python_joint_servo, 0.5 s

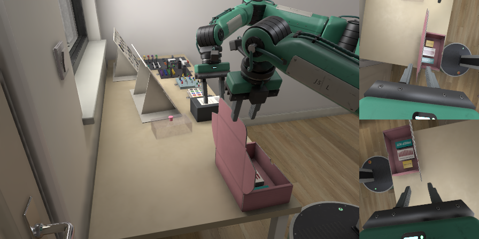R joints 107 42 -107 91 115 -71 -45, 644 -182 227, 1 32 -95, 100 -1 1, 46. L joints 90 28 -71 82 98 -94 -35, 658 79 303, 0 -32 -95, -100 2 0, 35. Torso joints 595. Base. Camera 935 637 625, -18 -86 -48, -98 22 -3
right.servo_j([1.859, 0.734, -1.859, 1.590, 2.007, -1.230, -0.793])
right.gripper.move(0.046)
left.servo_j([1.573, 0.482, -1.233, 1.436, 1.715, -1.637, -0.604])
left.gripper.move(0.035)
torso.move(0.595)
base.move(0.000, 0.000, 0.000)

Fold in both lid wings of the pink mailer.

right.servo_j([1.865, 0.693, -1.858, 1.553, 2.015, -1.233, -0.789])
right.gripper.move(0.037)
left.servo_j([1.572, 0.484, -1.233, 1.437, 1.715, -1.636, -0.605])
base.move(0.000, 0.000, 0.001)
